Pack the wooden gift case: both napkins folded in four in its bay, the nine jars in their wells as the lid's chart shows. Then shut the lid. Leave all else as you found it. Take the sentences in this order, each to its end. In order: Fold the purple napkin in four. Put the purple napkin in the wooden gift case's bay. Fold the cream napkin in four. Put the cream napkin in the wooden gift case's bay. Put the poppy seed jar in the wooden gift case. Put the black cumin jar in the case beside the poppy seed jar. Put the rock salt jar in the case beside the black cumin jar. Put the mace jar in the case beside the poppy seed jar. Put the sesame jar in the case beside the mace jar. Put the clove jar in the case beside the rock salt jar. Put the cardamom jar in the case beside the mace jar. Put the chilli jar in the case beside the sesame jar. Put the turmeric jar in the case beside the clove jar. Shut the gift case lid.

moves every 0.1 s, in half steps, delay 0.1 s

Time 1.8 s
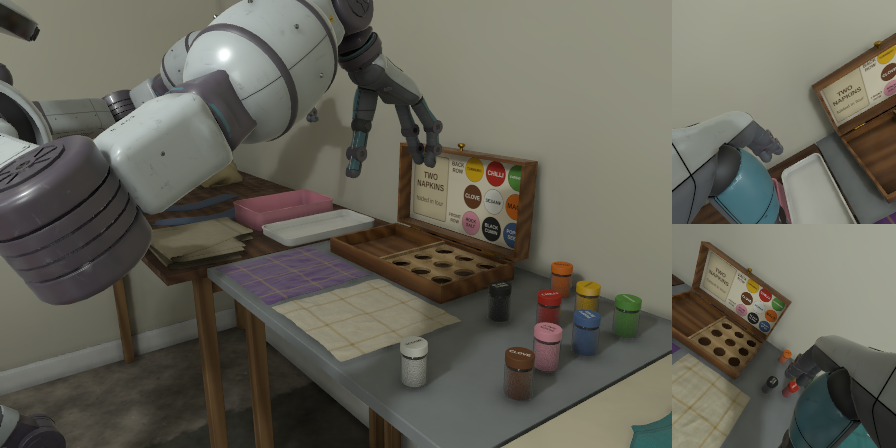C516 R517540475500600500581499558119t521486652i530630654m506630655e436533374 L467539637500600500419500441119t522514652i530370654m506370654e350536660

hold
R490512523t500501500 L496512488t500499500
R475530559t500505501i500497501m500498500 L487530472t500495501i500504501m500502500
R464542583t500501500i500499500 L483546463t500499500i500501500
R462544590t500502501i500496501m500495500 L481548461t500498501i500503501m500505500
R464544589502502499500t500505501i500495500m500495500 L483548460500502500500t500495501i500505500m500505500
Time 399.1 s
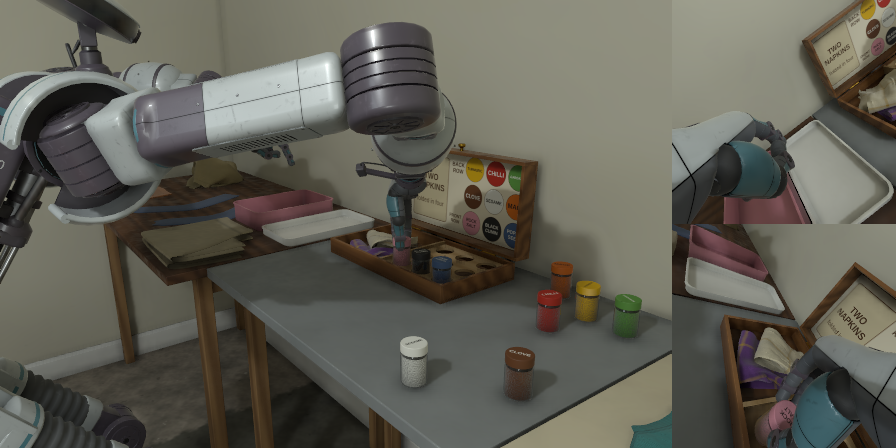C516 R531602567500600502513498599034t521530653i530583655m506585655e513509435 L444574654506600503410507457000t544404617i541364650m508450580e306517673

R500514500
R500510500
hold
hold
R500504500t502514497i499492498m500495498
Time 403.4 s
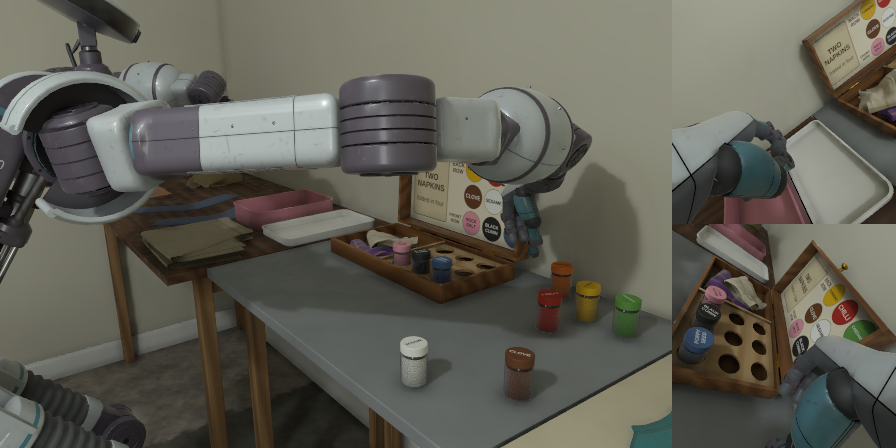C516 R592594530513599504488497599057t521519653i530597655m506597655e512522425 L444574654507600503410507457000t544404617i541364650m508450580e306517673

R567502487499496496500
R555504492499496496500
R543508499499496496500
R527522501499496496500
R518534503
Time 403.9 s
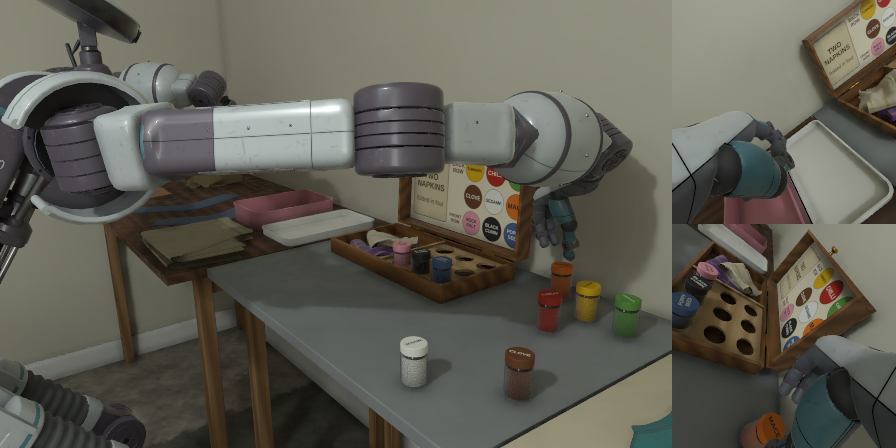C516 R608596528516599505483498599057t521519653i530597655m506597655e517526438 L444574654506600503410507457000t544404617i541364650m508450580e306517673

R510544502
R504544502
R500540500
R500528500
R500516500
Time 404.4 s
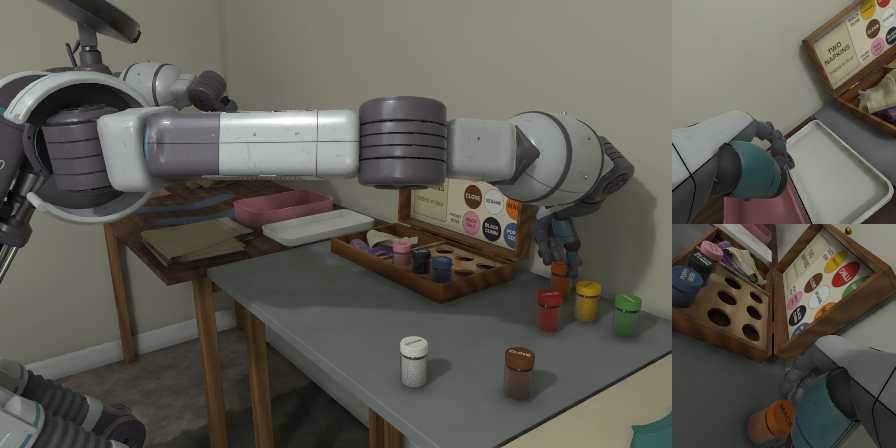C516 R609606528516599505483498599057t521519653i530597655m506597655e518529440 L444574654506600503410507457000t544404617i541364650m508450580e306517673

R500504500
hold
hold
Rt500502500i500498500m500498500
Rt500506500i500495500m500494500
Rt500509500i500491500m500491500
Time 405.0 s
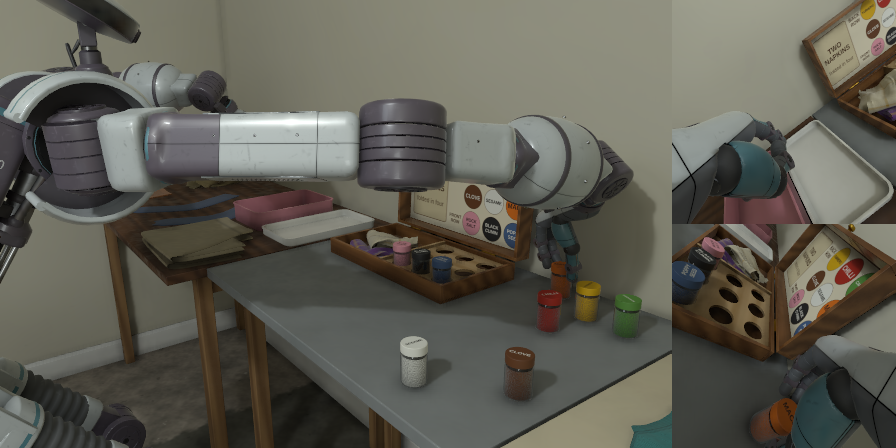C516 R609607528517599505483498599055t521520653i530596655m506596655e518530441 L444574654506600503410507457000t544404617i541364650m508450580e306517673

Rt500511500i500490500m500490500
Rt500510500i500494500m500494500
Rt500503500i500495500m500494500
Rt501503499i500495499m500498499
Rt501514496i500489497m500495498
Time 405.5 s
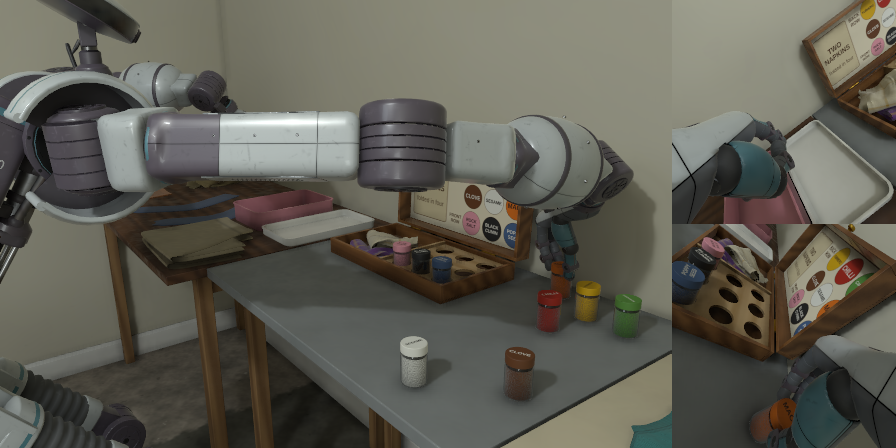C516 R609607528517599505483498599036t521529654i530586655m506585655e518530441 L444574654506600503410507457000t544404617i541364650m508450580e306517673

Rt502526493i500484495m500493497
hold
Rt502525493i500483495m501491497
Ri499484496
Rt503523494
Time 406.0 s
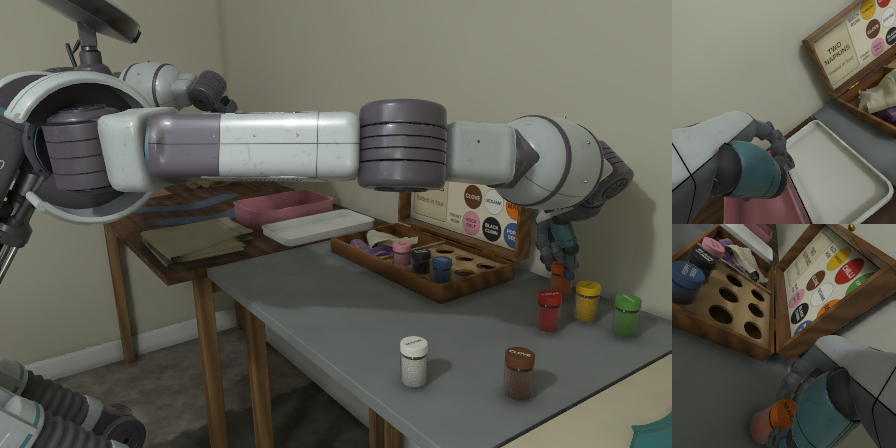C516 R609607528516599505483498599033t521531653i530584654m506585654e518530441 L444574654506600503410507457000t544404617i541364650m508450580e306517673

R500498500i499485496m500492498
R500490500t502522494
R500480500t502521495i500486497
R496464498500502500500t502520495
R492452496i499487497m501493498
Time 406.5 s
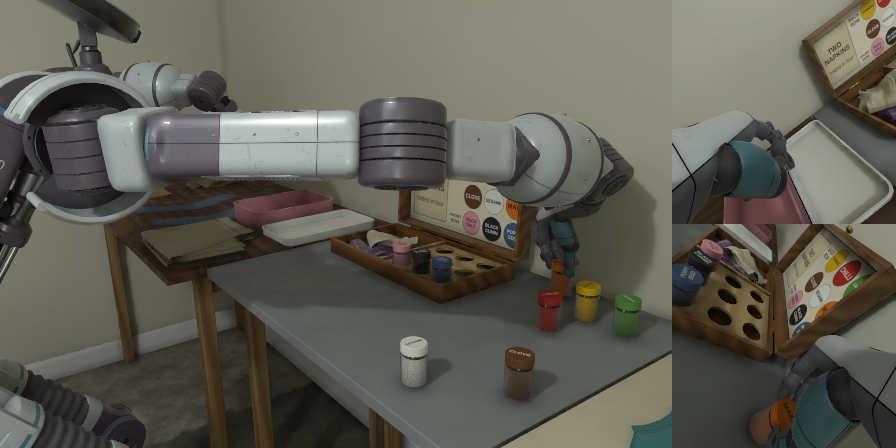C516 R609604528517598505483498599033t521531653i530584655m505584655e517528440 L444574654506600503410507457000t544404617i541364650m508450580e306517673

R488442494500502500500t502519496
R484440493500502500500t502517496i499488497m500494498
R480446491500504500500i500489497
R477458490t501516496
R472474494501506502500m501495498
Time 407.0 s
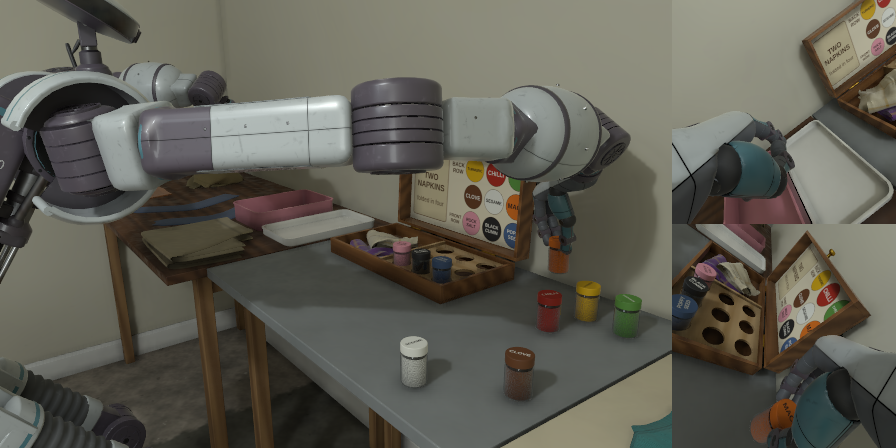C516 R605590526517598504486498599033t521530653i530584655m505584655e514522432 L444574654507600503410507457000t544404617i541364650m508450580e306517673

R466486496501510502500i499490497
R457492501500512500500
R448492506500512500500
R442492511500512500500t502518496i499488497m500494498
R440494515500512500500t502519495
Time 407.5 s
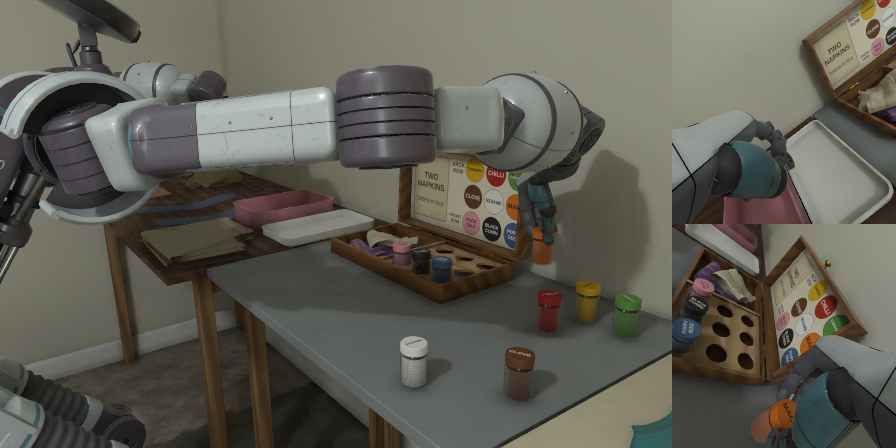C516 R596587526517598503494498600033t521530653i530584654m506584654e510519423 L444574654506600503410507457000t544404617i541364650m508450580e306517673

R444496520501512502500
R448498524501510502500
R450500527500508500500
R451500535500506500500e497494497
R450500540501506502500e500496500
